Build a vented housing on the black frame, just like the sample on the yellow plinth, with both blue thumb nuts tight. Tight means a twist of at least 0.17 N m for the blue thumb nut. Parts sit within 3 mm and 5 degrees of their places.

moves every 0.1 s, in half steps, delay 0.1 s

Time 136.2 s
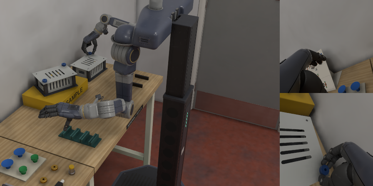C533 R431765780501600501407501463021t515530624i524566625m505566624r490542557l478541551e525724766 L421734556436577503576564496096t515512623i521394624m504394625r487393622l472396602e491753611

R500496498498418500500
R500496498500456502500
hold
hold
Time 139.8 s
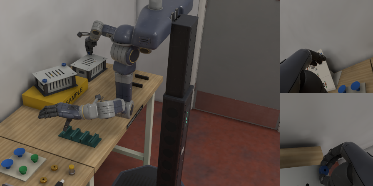C533 R431765780500600500459500591016t514532624i524563625m506564625r490543556l478542551e519735754 L421734556436577503577564496096t515512623i521394624m504394625r487393622l472396602e491753611

Rt504517495i498491497m499491497
R504498500498524500500t504520493i498489497m499490496e480492504
R502498500498568500500
R502498498500572500500i498488496
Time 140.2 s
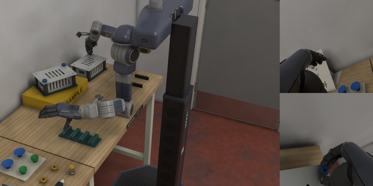C533 R431765780500600500466500594016t514532624i524563625m506564625r490543556l478542551e517735754 L421734556436577503577564496096t515512623i521394624m504394625r487393622l472396602e491753611

R502498498502538500500i498489496
hold
Rt507520493
hold
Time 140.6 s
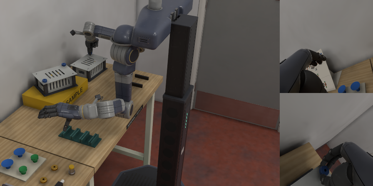C533 R431765780500600500499500600015t512533624i524562625m506564625r490543556l478542551e508733752 L421734556436577504577564496096t515512623i521394624m504394625r487393622l472396602e491753611

hold
hold
R502498500t504510497i499495498m500494498
R502498502500498500500t501500500i500501500m500499500
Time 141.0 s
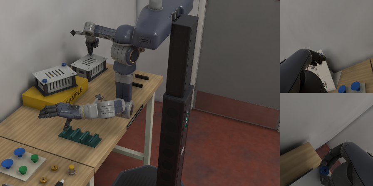C533 R431765780500600500498500600015t512532624i524562625m506564625r490543556l478542551e508733752 L421734556436577503577564496096t515512623i521394624m504394625r487393622l472396602e491753611

Rt500499500i500502500m500502500
R500498500500490500500t500498500i500503500m500503500
R500500500500458500500m500503500e536504509
R502500500498426500500i500502500
